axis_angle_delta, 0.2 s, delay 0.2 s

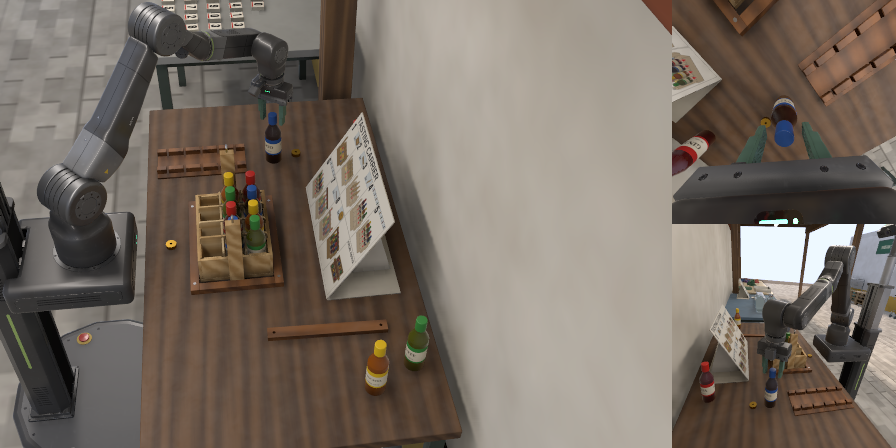R 562 392 157, 0 0 -100, -84 54 0, 50. Base. Camera 438 -1366 1500, 13 69 -71, 99 -14 4

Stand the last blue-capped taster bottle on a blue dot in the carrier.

position: 0.0 0.0 0.0; rotation: -0.30 -0.94 0.16 0.4; gripper: 0.0
base: 0.0 0.0 0.0
